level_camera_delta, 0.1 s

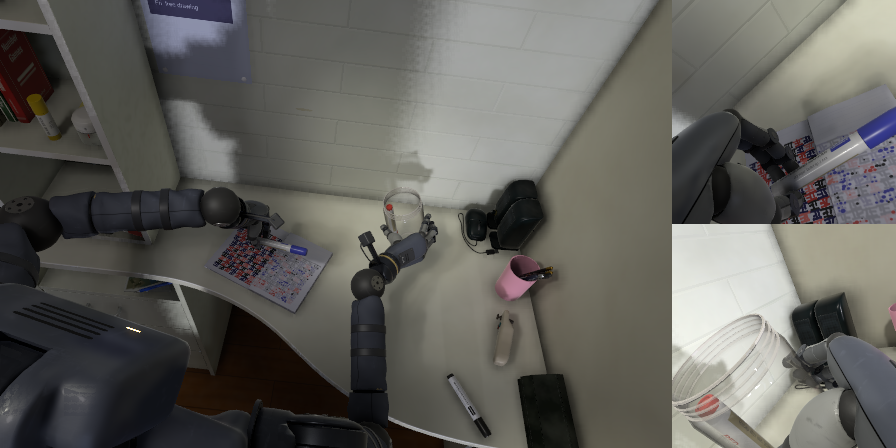R 248 836 653, 8 37 93, 94 -32 5, 93, tips 14 -10 124, 21 101 126, 4 96 126, -13 95 122, -27 95 107. L -105 841 588, 5 99 -12, -28 -10 -96, 12, tips 15 -34 124, 23 -60 125, 6 -61 125, -10 -42 56, -22 -41 51. Camera 957, 7 79 61, 100 -9 0

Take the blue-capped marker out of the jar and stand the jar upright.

R509504510501497519485t499513502i500496501m500493500r500498500l500500500 L494500496498496501488t501491497i499504499m500504499r500500500l500500500
